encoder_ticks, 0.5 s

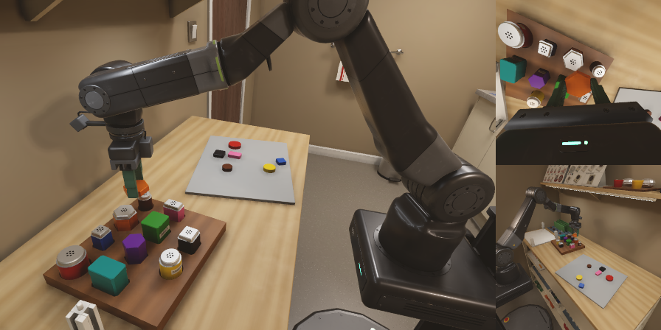R joints -13 54 54 0 73 -6, 704 85 135, -1 -1 -100, 33 -94 0, 47. Torso joints 499. Camera 384 537 497, 13 -86 -50, -98 -20 8
1897,2658,2659,2046,2880,1982,47,499

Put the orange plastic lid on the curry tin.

1883,2709,2587,2045,2896,1971,36,499
